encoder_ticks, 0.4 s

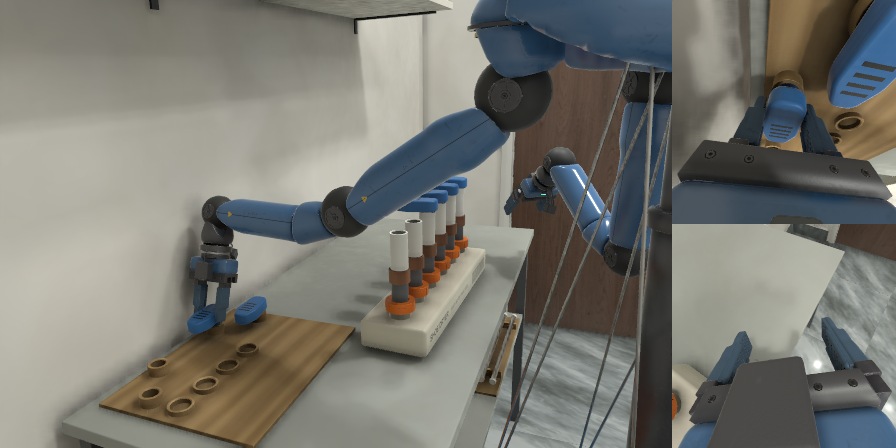R joints 24 -3 131 0 -83 0, 490 -398 146, 65 -29 -71, -40 -91 0, 94. L joints 26 49 43 -19 -93 95, 597 545 54, -17 28 -95, -86 -52 0, 45. Torso joints 601. Base. Camera -453 918 542, 80 -54 -27, -57 -82 -5
2322,2010,3537,2050,1108,2046,94,2341,2604,2534,1833,986,3123,45,601,0,0,2048

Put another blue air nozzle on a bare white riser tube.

2321,2010,3537,2049,1108,2046,94,2341,2601,2579,1832,946,3110,36,601,0,0,2048
